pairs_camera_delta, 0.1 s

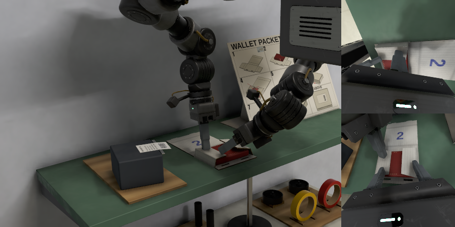R 171 85 1225, -51 45 73, 72 -25 65, 75. L 98 88 1243, 12 99 8, -17 -6 98, 0. Camera 505, -5 -95 -30

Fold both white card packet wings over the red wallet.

R: position x=-2 y=+4 z=-2 rotation rx=-1.5 ry=+0.8 rz=-1.4 grip=-1 | L: position x=-2 y=+2 z=+0 rotation rx=-0.3 ry=-0.1 rz=+0.1
